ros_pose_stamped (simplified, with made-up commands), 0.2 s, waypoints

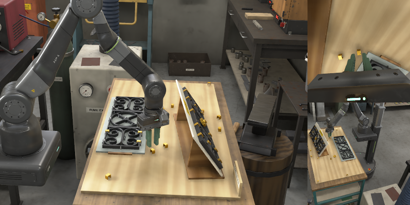R 538 39 56, 1 0 -100, -84 -54 0, 20. Base. Camera 577 -1251 858, -3 90 -44, 100 4 3
pose: {position: {x: 0.5384, y: 0.0393, z: 0.0560}, orientation: {x: 0.877, y: -0.481, z: 0.003, w: 0.000}}
gripper: {position: 0.0198}
base: {forward: 0.0000, left: 0.0000, turn_left: 0.000}

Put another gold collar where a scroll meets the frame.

pose: {position: {x: 0.5394, y: 0.0353, z: 0.0493}, orientation: {x: 0.885, y: -0.466, z: 0.003, w: 0.000}}
base: {forward: -0.0002, left: 0.0002, turn_left: 0.000}
